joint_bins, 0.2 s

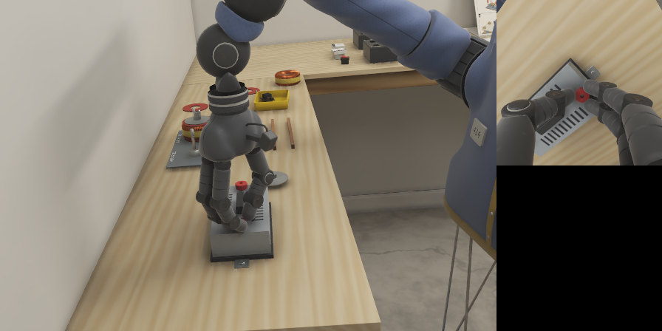R joints 125 7 -102 96 -79 33 145, 678 149 75, 0 0 -100, 83 56 0, 11, tips 0 -17 176, 15 15 179, -15 18 178. Torso joints 444. Camera 746 915 494, -10 -91 -40, -98 15 -9

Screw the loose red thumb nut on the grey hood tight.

132 127 124 128 132 131 70 30 128 125 128 128 131 128 128 131 128 128
